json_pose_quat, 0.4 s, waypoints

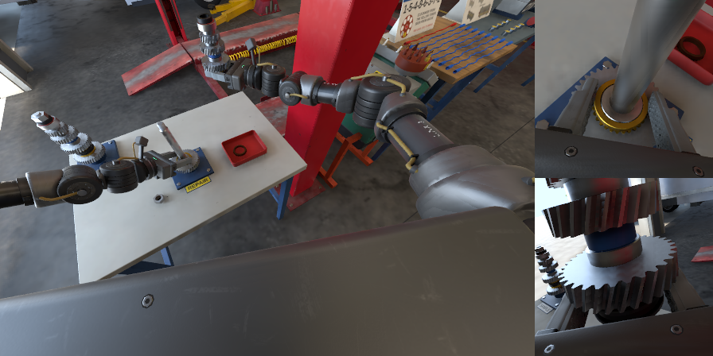R 760 55 281, 50 86 1, 86 -50 0, 63. L 568 230 77, 64 -54 -55, -64 -76 0, 53. Base. Camera 120 -11 613, 49 -9 -87, -17 -98 0
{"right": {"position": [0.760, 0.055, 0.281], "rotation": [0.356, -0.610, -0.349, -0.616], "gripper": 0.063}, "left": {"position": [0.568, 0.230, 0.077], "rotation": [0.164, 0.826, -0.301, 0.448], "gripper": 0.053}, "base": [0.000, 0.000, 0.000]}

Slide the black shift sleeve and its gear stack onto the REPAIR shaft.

{"right": {"position": [0.757, 0.055, 0.288], "rotation": [0.356, -0.607, -0.349, -0.619], "gripper": 0.053}, "left": {"position": [0.565, 0.230, 0.079], "rotation": [0.163, 0.824, -0.302, 0.451], "gripper": 0.073}}
